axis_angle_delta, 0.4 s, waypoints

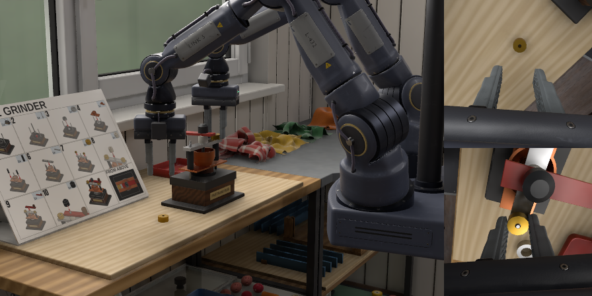R 493 -8 174, 0 0 -100, 98 19 0, 24. L 520 230 134, 0 0 -100, -92 -40 0, 36. Base. Camera -208 1578 520, 39 -90 -22, -92 -40 0

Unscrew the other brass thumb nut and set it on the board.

right position: -0.1 0.1 0.0; rotation: 0.00 0.00 1.00 49.9; gripper: 0.0
left position: 0.0 0.5 6.4; rotation: 0.01 0.00 -1.00 16.3
base: 0.0 0.0 0.0
